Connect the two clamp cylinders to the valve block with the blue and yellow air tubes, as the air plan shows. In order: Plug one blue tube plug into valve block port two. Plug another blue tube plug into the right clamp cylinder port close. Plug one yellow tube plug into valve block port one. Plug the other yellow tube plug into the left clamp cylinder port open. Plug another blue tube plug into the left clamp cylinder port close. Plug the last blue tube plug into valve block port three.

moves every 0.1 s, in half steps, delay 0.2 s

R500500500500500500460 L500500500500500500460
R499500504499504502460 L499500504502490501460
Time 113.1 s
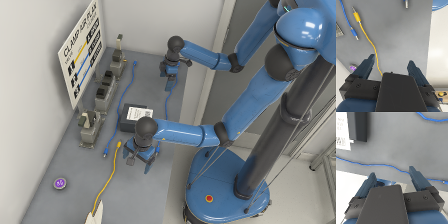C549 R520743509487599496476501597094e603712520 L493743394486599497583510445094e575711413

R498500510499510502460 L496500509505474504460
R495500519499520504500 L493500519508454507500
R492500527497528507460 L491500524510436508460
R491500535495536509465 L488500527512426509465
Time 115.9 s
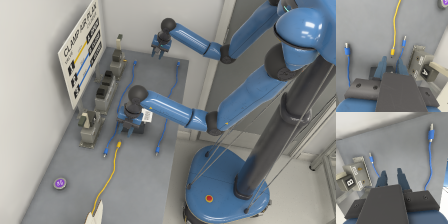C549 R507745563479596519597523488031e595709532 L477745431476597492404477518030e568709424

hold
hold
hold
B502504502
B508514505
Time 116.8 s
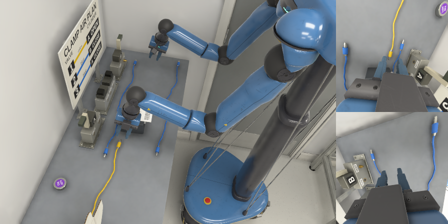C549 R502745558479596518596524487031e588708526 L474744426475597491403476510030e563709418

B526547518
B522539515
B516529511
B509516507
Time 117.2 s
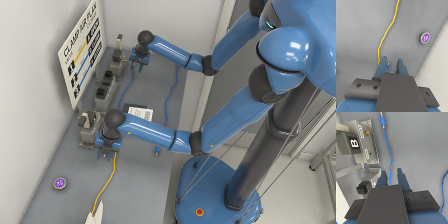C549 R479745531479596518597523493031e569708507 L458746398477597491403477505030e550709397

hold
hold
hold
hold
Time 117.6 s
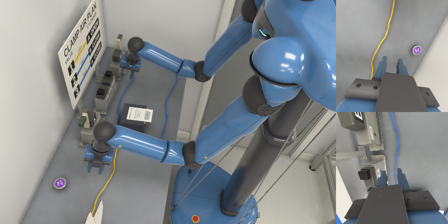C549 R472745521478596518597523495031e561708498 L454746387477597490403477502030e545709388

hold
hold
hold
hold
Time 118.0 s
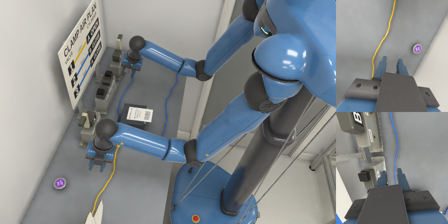C549 R473745522478596517597523495031e562708498 L455745388477597490403477502030e545709388

hold
hold
R502500518500500500495 L501500515499502502500
R504502536501502503500 L502502533501504503500
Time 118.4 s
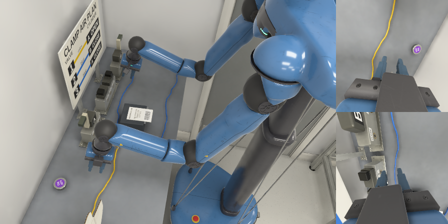C549 R472745521478596517597523495031e562708498 L454745388477597490403477502030e545709388

R505502560 L504504557501506503500
R508504580503504503500 L505504577500506504500
R508504591504506501500 L507506588499506504500
R509504595506506500500 L509506589496508500500
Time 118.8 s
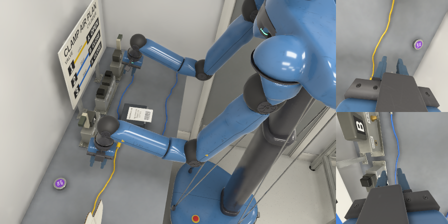C549 R473745529477596518597524494026e562708501 L455746395475596491403475505030e546709390

R511502596510506497500 L509504585489506496500
R512504592511508493500 L508504580481502493500
R512502592514510490500 L508504569477500493500
R512502588518510487500 L509504557475498493500
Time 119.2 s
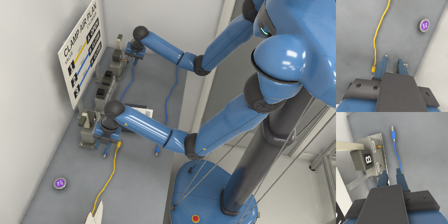C549 R475747550478595523597524491026e560707507 L457747414474596488404476511030e546708397

R511500568515510489500 L506502541481498495500
R509500544510508491500 L504500523487498495500
R504500523506504496500 L503498510493498497500
R501498509 L501498503
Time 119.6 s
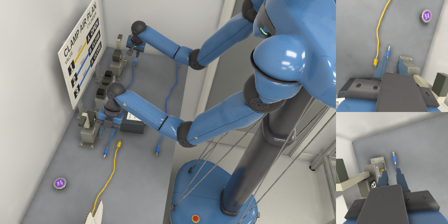C549 R478747568488593534597517486026e555703512 L458748427479593471402482513030e540704406

R502498501503500499500
hold
hold
hold
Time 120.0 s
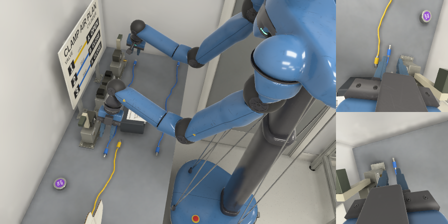C549 R478747571491592537598516485026e554703514 L459748428481593468402484513030e539703408

R500504500 L500504500
R500516500e500518500 L500518500e500518500
R500532500e500536500 L500534500e500536500
R500542500e500544500 L500542500e500544500
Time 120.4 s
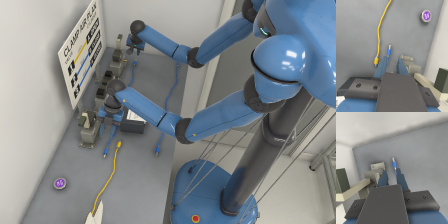C549 R478748571491592537598515485026e554703513 L458748428481593468402484513030e539703408

R498542499e500542500 L500540500e500542500
R500534500e500538500 L500534500e500538500
R500516500e500522500 L500518500e500522500
hold
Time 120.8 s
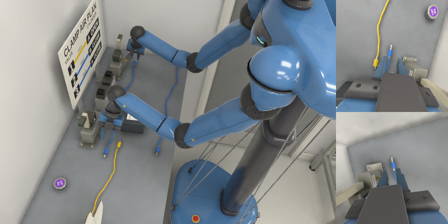C549 R478755571491592537598515485026e554711513 L458756428481593468402484513030e539712408

hold
R503502499 L503500499
hold
hold
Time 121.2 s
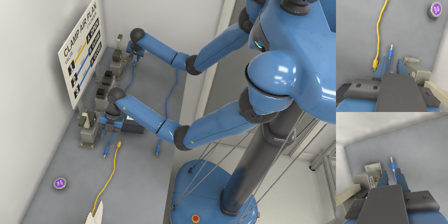C549 R478758571491592537598516485026e554714514 L458759428481593468402484513030e539714408

R499506504499500497500 L499506497500500496500
R498516506499498491500 L497516492499500491500
R496526509497498486500 L495524490497500486500
R495534513496498483500 L494532487498500482500
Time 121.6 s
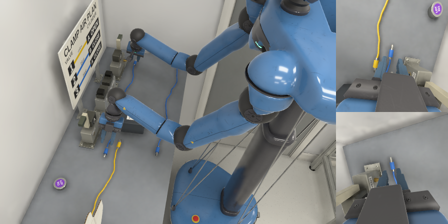C549 R478759572492593537598515485026e554714514 L458760428482593468402485513030e539714408

R498536512497498486500 L494536487499500485500
R499532508499498491500 L497534490500500489500
R500528506500498496500 L500528494500500494500
R503524503501500498500 L502524494499500497500
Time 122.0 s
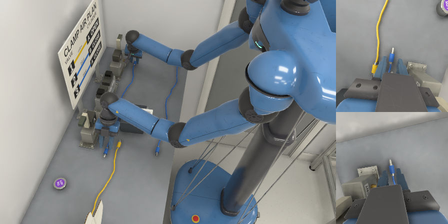C549 R477765574501594535599504486026e548709517 L457765426491594466401496513030e533711409

R504516501501500498500 L501516496
R502508501 L501508498
hold
hold
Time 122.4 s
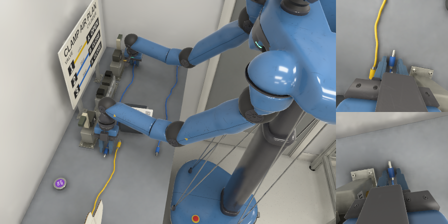C549 R478772575504594535599500487026e546707518 L457772424495594466401500513030e531710409

R499502502500500500474 L500504500501500498470
hold
hold
hold
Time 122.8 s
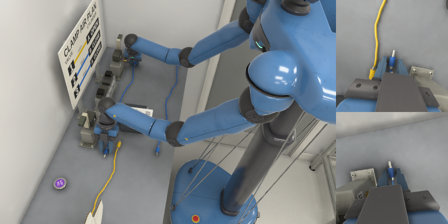C549 R478772575505594535599500487025e545707518 L457772424496594466401500513030e531709409

hold
hold
hold
hold
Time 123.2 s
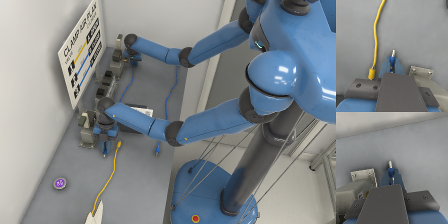C549 R477772575505594535599500487015e545707518 L457772424496594466401500513014e531709409

R500498500 L504496500
R503480499500498500500 L506478500500504500500
R505458498499492502500 L504452506503508503500
R506438496499482502500 L504430512505516508500
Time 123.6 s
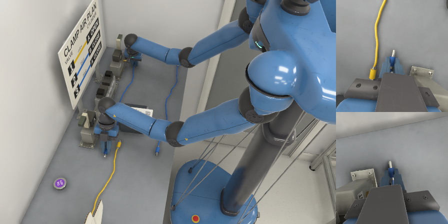C549 R478771575505594535599500487015e545707518 L457771424496594466401500514014e531710409

R505428493499472504500 L503418520509526510500
R505432493497468503500 L503420525511530511500
R502440494497468503500 L501428526512532513500
R498446493497468503500 L498434527512532513500
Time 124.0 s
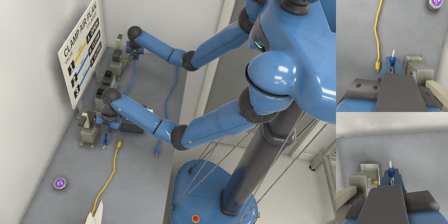C549 R478758574496594534600503503015e550711517 L458756428485595473404493528014e536713408

R498448493499466504500 L499434530511532511500
R500448494499466504500 L502438535509532510500
R501448492497468503500 L505442543510532508500
R500448489497468503500 L507448554509534505500
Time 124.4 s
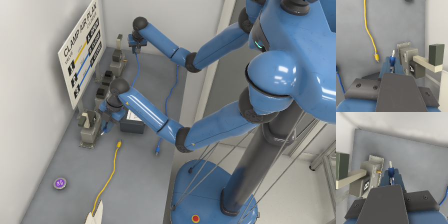C549 R478746573485594530596506528015e553713516 L458741434471595487415481549014e540715407

R499450487499466504500 L508458565506536502500
R498454482499466502500 L510470574501536498500
R498458476500468500500 L513478584499536497500
R496464464500468500500 L515484589499536497500
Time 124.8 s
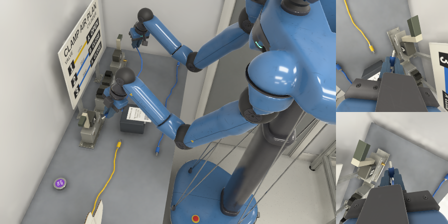C549 R478734570476594524585508552015e554713518 L460730447466594500432476569014e539714410

R495476456500466500500 L515490591499534497500
R493492450503466499500 L515496591498534499500
R491506452503466499500 L515500591497536503500
R490524460500466500500 L515508591499536504500
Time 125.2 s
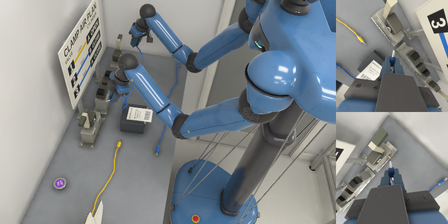C549 R477728562471594518570508571015e554713517 L463728466469595506452479585014e537710418

R490538470497468501500 L511516590499536504500
R491544479497468503500 L508530580498536506500
R490548486499466504500 L505542570500536506500
R490552488499466502500 L503560561502534507500
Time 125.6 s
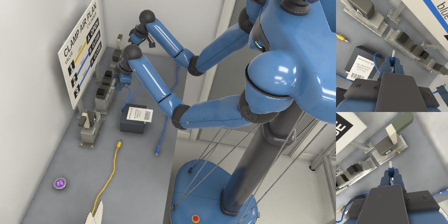C549 R475734553467594510549508587015e556715514 L465730486469594513478480595014e536705426

R490556488497468501500 L498570551502532507500
R491560490497472501500 L493576540502530507500
R490562492499476502500 L492576531502524505500
R491560495499484502500 L493570519503514503500
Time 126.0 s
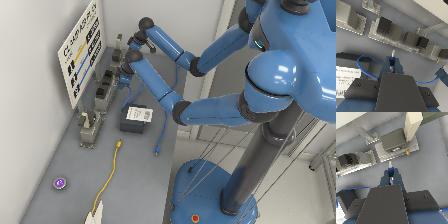C549 R473746551464593500526510596015e559716513 L465744499469593520504480598014e538704430

R493552497499490502500 L493560508501508503500
R494542500 L493550502
R496532500 L494538500
R498518499 L496520499502500501500
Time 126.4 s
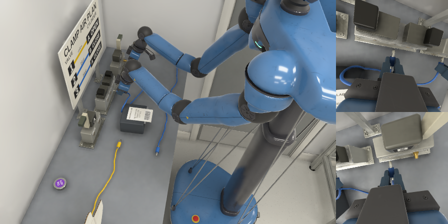C549 R471759550464593495515511598015e560717513 L464758503469592524515480597014e537703431

R500506500 L498506499
R500500500 L501502498
hold
hold
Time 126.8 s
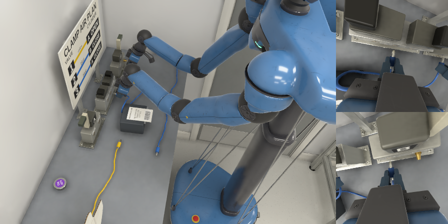C549 R470762550463593495515511598015e560717513 L463763503469592525515479597014e536702431

hold
hold
hold
R501498498
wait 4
R519492507 L515492506
R537480520 L529482513
R549466540500498500500 L543468529
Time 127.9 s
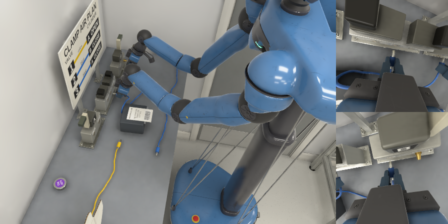C549 R470762550464593495515511598015e560717513 L463762503469592525515479597014e536702431

R558456556 L551458545
R558452567 L552450554
R557450571 L549448557500498500500
R554448572 L549448557
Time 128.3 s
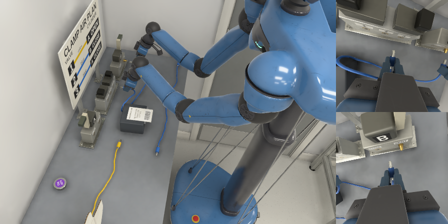C549 R482754560463593495514511598015e565718515 L473755511469592525515479597014e541703433

R554450567 L548450554
R547458556 L541458543
R533472536 L526470527
R498504489 L498504489
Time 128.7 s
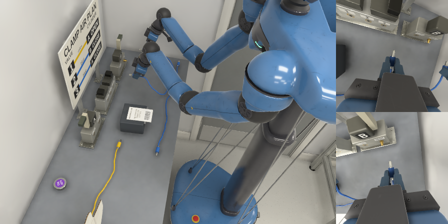C549 R492745573463593495514511598015e567717522 L482745522468592524514479597014e544700440

R465534446 L470536455
R448548423 L456554436
R447550420 L452552435
R450550423 L455552438
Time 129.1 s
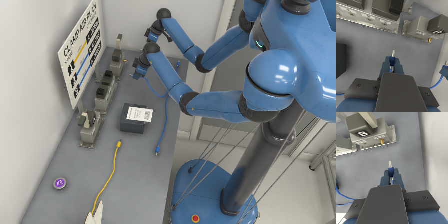C549 R492746571464593495514511598015e567717522 L482747519468592524514479597014e544701439

R452548428 L457548445
R451542443 L455540460
R450536458 L457530473
R453524478 L460518487
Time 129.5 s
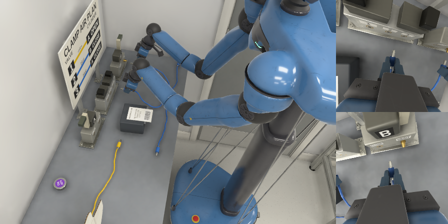C549 R481756556464593495514510598015e566719513 L473757507469592525514479597014e542705431

R462514492 L465512495
R477504500 L478506500
R492500499
R498498499 L500498500
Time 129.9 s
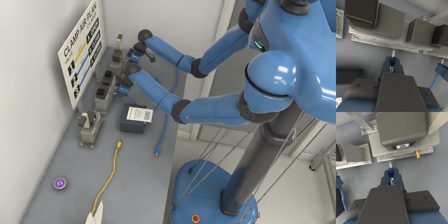C549 R471762550464593495514511598015e561717513 L463762504469592524514479597014e537703431

hold
hold
hold
hold
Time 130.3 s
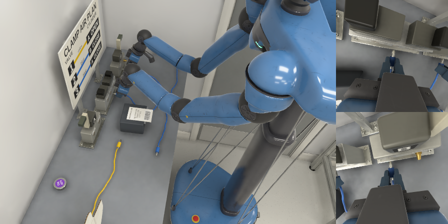C549 R470762550464593495514511598015e560717513 L463762504468592524514479597014e536702431

R497500501 L497498501
R495498502502502501500 L496496500
R490498503 L493496502
R491500501 L491500501
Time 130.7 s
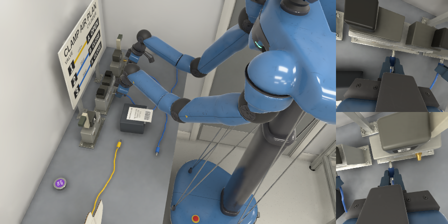C549 R469762550464593495514511598015e560717513 L462762504469592524514479597014e536702431

R491500501 L489500500
R491498501 L491498501
R489498500 L491498501
R489498500499500502500 L491500501
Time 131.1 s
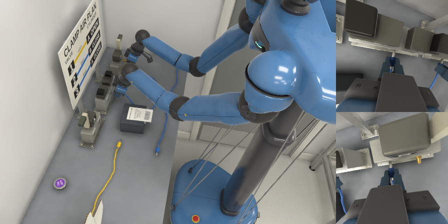C549 R467762550463593496515510598015e558716513 L460762504469592524514479597014e534700432

R491498501 L489498502
R489498502 L489498502
R484498503 L487496501
R484500503501500503500 L484496503
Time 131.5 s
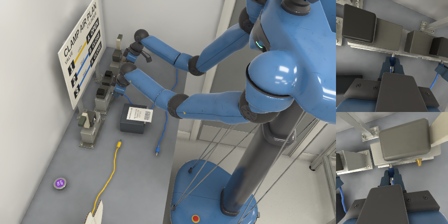C549 R466762551463593496515510598015e557715514 L459762504469592524514479597014e532698433

R486500503 L482498502
R484500503 L484498503500500504500
R481500504 L484498503
R477500504502502505500 L480498503
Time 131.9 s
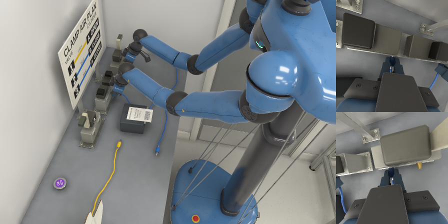C549 R465762551463593496515510598015e556714515 L457762505470592524514479597014e530695435

R475500503 L477498504
R475500503 L474498505502498505500
R475500503500500506500 L473498505502498507500
R471500504 L474498505
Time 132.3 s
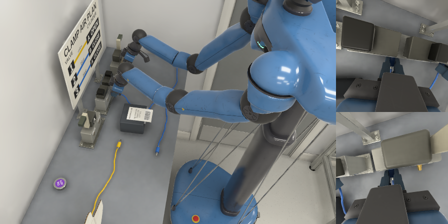C549 R463762551463593496515510598015e554713515 L456762505469592524515480597014e529694435

R470500506 L474498505
hold
R474500505 L479498505
R479500505502500505500 L483498504
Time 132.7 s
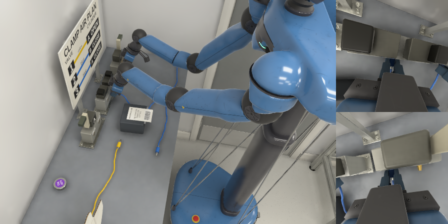C549 R463762551463593496515511598015e554713516 L456762505468592524514480597014e528692436

R482500502 L486498503503500503500
R487500501 L490498503
R489500500501500503500 L493498502501500503500
R492498499 L497498501
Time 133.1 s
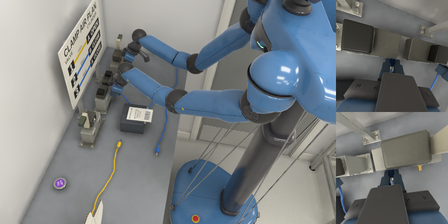C549 R463762551463593496515510598015e554713515 L456762505468592524515480597014e529694435

R496498499 L500498500500500500500
R498498499 L504496500
R499498497499500502500
hold
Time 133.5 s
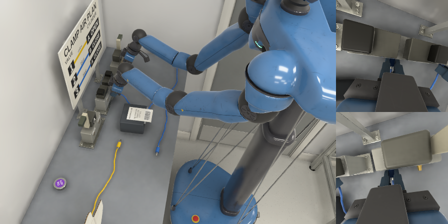C549 R463762551463593496515510598015e555714515 L456762505468592524515480597014e530695435

hold
L503498499 B500500500
R501498498
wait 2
L501498498
hold
